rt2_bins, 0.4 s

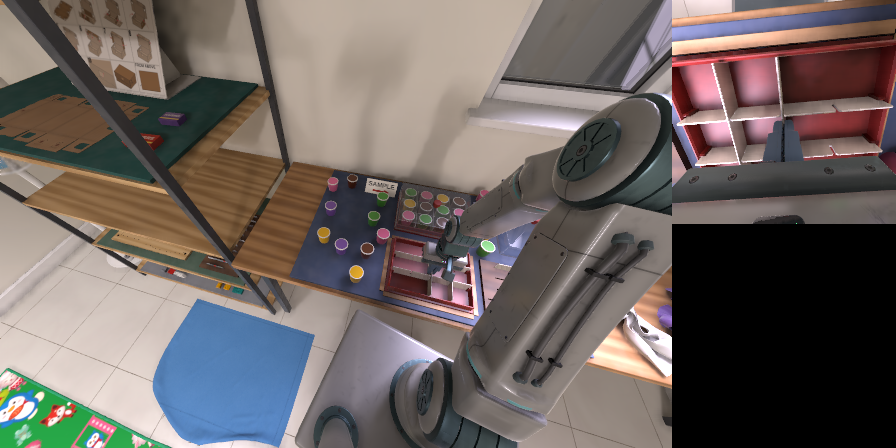R 407 63 55, 1 1 -100, -23 97 0, 1. Base. Camera -12 186 724, 52 29 -81, 48 -88 0

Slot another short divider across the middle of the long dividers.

0 128 128 128 127 129 128 213 128 128 128
